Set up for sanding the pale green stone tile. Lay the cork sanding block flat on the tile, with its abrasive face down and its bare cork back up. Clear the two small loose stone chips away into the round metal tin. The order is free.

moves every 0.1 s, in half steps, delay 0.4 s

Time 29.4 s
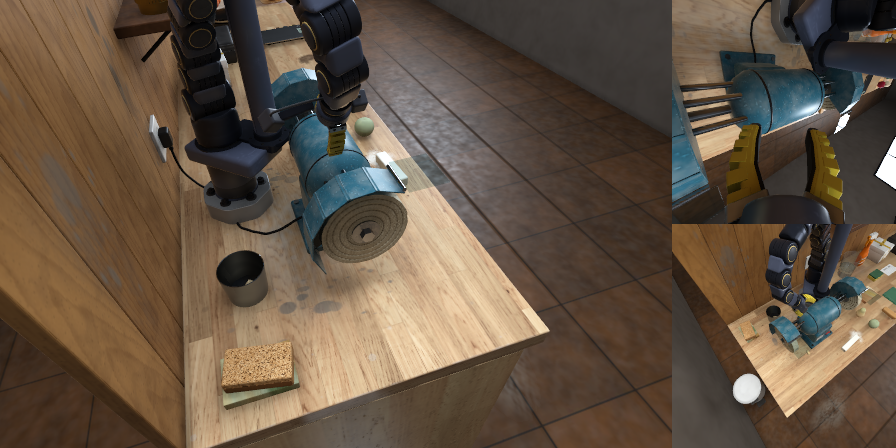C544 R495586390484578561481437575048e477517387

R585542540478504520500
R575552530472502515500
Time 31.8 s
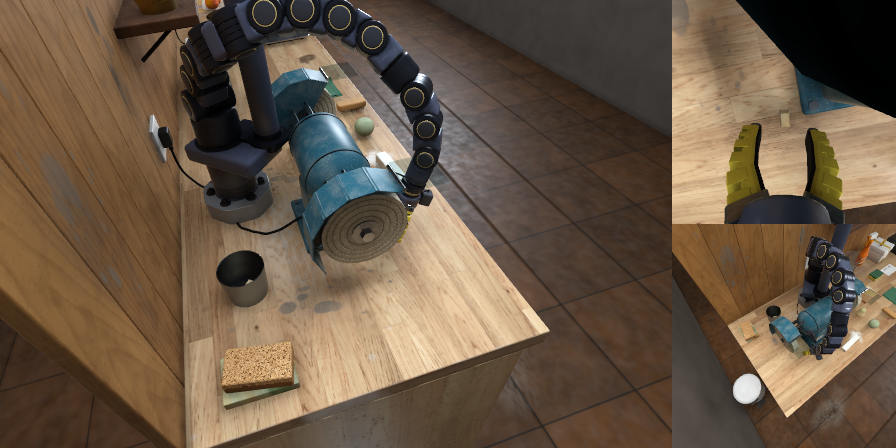C544 R522647393470595496501504600048e511561409

R495526502502498501500
R494522499
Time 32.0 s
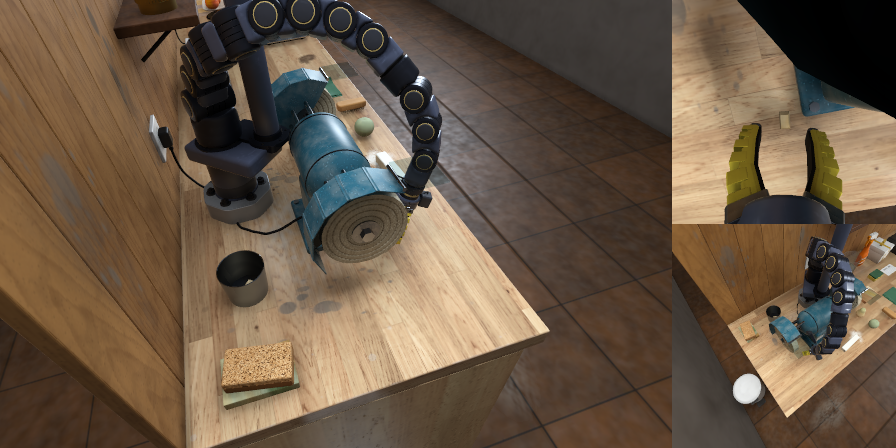C544 R521648393470595496501504600048e511562409

R496516500500500500500
R497512501
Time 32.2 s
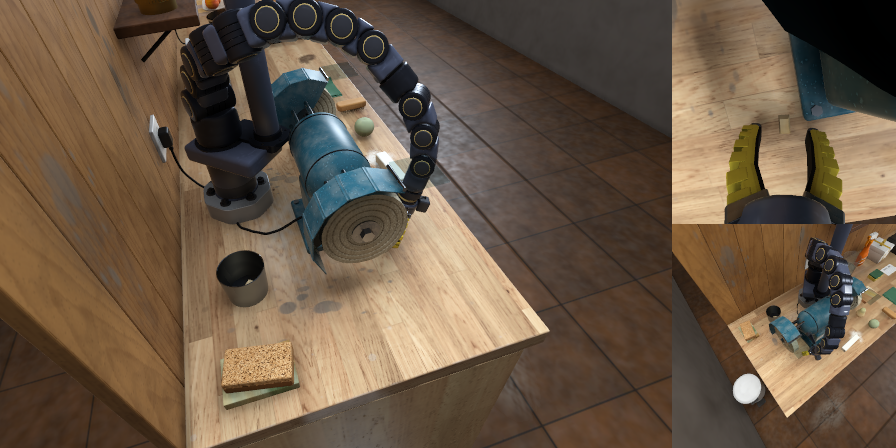C544 R521652393470595496501504600048e511564408

R498506499
hold
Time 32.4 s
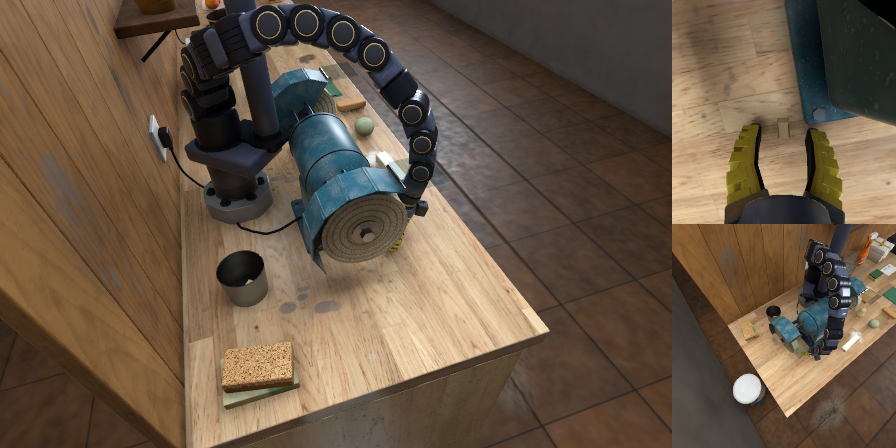C544 R520655393470595497500504600048e511566408

R498502499500500500460
hold
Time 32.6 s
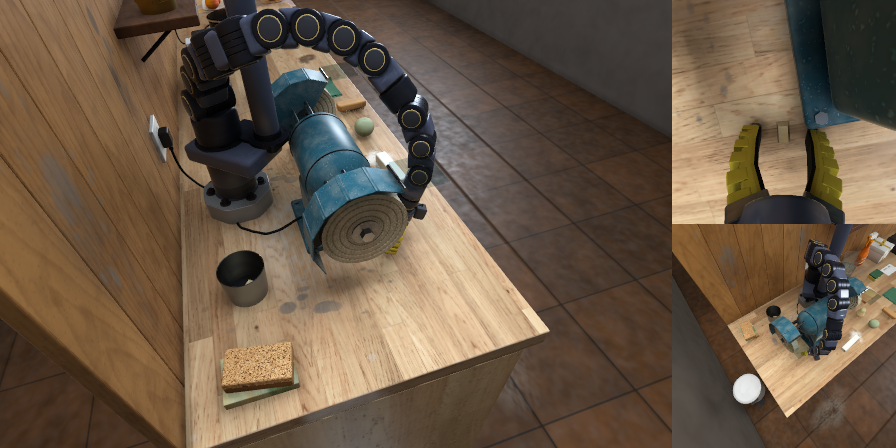C544 R520656393470595497500504600048e511568407

R499504497
hold
